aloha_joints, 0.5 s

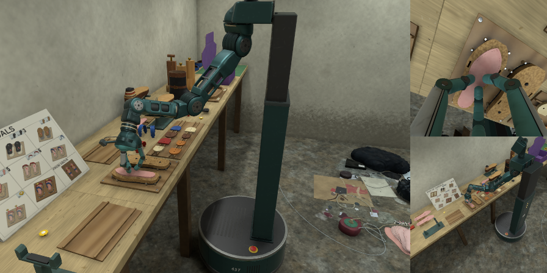R joints -49 41 66 23 -75 143, 423 458 859, 1 0 -100, -7 -100 0, 18, tips 0 -17 153, 15 9 153, -15 9 153. Torso joints 642. Base. Camera -80 1336 1465, 20 -88 -44, -97 -22 0
[-0.857, 0.724, 1.151, 0.406, -1.301, 2.500, 0.12, 0.000, -0.017, 0.153, 0.015, 0.009, 0.153, -0.015, 0.009, 0.153, 0.642, 0.000, 0.000, 0.000]

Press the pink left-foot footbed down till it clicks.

[-0.860, 0.727, 1.088, 0.415, -1.255, 2.484, 0.11, 0.000, -0.016, 0.153, 0.014, 0.008, 0.153, -0.014, 0.008, 0.153, 0.642, 0.000, 0.000, 0.000]
